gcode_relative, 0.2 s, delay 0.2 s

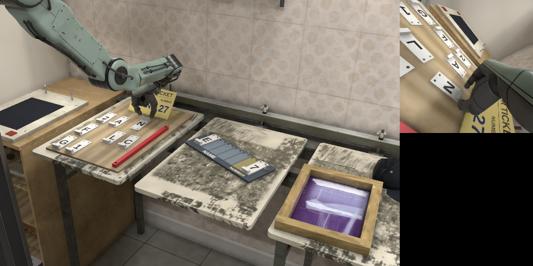R 348 552 45, 7 16 -98, -84 54 3, 21, tips 19 28 148, 20 84 150, 8 52 90, -13 49 80. Base. Camera 294 -1087 800, 15 87 -46, 99 -16 1

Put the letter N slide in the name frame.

G91 G1 X-0.1 Y-0.2 Z-3.8 A0.0 B0.0 C0.0 S18.4
M100 (thumb) -0.5 -1.9 0.5
M100 (index) -0.3 2.3 0.4
M100 (middle) -0.9 0.2 0.4
M100 (ring) 0.0 -1.0 1.0
